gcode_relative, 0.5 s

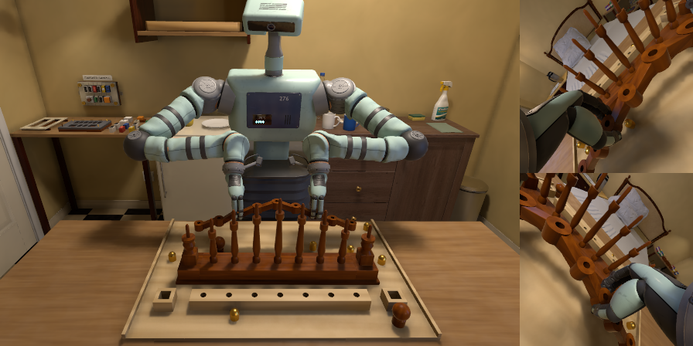R 405 -113 115, 1 0 -100, 100 1 1, 21, tips 13 20 104, 21 54 106, 6 55 105. L 401 111 116, 0 0 -100, -100 -2 0, 21, tips 13 -21 104, 20 -55 105, 5 -55 105. Base. Camera 1186 -63 611, -91 1 -42, 1 100 1

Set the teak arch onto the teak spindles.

T1 G91 G1 X49.7 Y-0.6 Z81.3 A0.1 B0.0 C-0.3 S6.2
T2 G91 G1 X52.3 Y-0.1 Z81.0 A0.0 B0.0 C-0.6 S6.3
